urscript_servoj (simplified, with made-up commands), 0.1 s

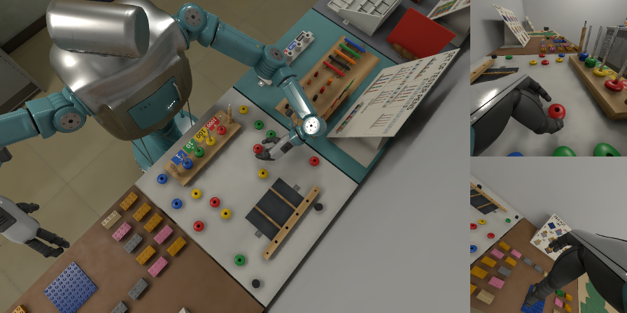R joints 30 114 25 105 113 -88 24, 394 -408 1218, 0 0 -100, 100 0 0, 96, tips 15 -12 123, 21 106 124, 4 106 125. L joints 74 35 -59 57 116 -92 -38, 516 191 847, -60 -22 -77, -36 93 0, 28, tips 15 -17 124, 15 -76 125, 6 -44 74. Torso joints 219. Base. Camera 709 -135 1882, -22 21 -95, 68 73 1
right: servoj([0.5159, 1.9882, 0.4406, 1.8308, 1.9694, -1.5389, 0.4140])
right: rq_move(0)
right: set_thumb([0.015, -0.012, 0.123])
right: set_index([0.021, 0.106, 0.124])
right: set_middle([0.004, 0.106, 0.125])
left: servoj([1.2923, 0.6030, -1.0361, 0.9971, 2.0162, -1.5975, -0.6712])
left: rq_move(181)
left: set_thumb([0.015, -0.017, 0.124])
left: set_index([0.015, -0.076, 0.125])
left: set_middle([0.006, -0.044, 0.074])
set_torso([0.219])
set_base([0.000, 0.000, 0.0000])

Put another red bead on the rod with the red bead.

left: servoj([1.2605, 0.6111, -1.0361, 1.0274, 2.0097, -1.5748, -0.6723])
left: rq_move(182)
left: set_thumb([0.016, -0.017, 0.124])
left: set_index([0.015, -0.075, 0.125])
